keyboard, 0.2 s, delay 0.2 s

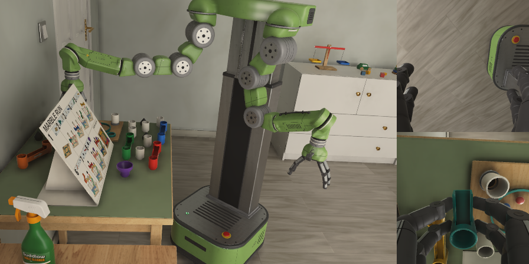R -508 601 1463, -2 100 -1, 99 2 15, 18, tips 19 -17 144, 18 17 145, -18 21 145, -18 -21 146. L 517 709 1220, 0 100 0, -80 0 60, 126, tips 18 74 147, 18 -74 147, -18 -74 147, -18 74 147. Base. Camera 688, 4 41 91, 100 -9 0

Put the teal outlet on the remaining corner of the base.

R> d48 r3 s22 q12 x15
